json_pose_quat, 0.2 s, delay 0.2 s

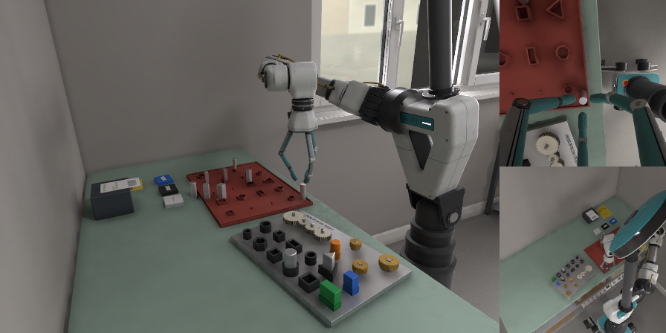R 385 -134 920, 0 0 -100, -85 52 1, 28, tips 0 -21 199, 18 10 200, -18 10 199. Base. Camera 806 703 1301, -28 -90 -34, -95 31 -5
{"arm": {"position": [0.385, -0.134, 0.920], "rotation": [0.001, 0.489, -0.873, -0.002], "gripper": 0.028, "thumb": [0.000, -0.021, 0.199], "index": [0.018, 0.010, 0.200], "middle": [-0.018, 0.010, 0.199]}, "base": [0.000, 0.000, 0.000]}

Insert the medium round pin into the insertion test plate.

{"arm": {"position": [0.384, -0.134, 0.890], "rotation": [0.001, 0.485, -0.875, -0.002], "gripper": 0.029, "thumb": [0.000, -0.020, 0.199], "middle": [-0.018, 0.011, 0.199]}}
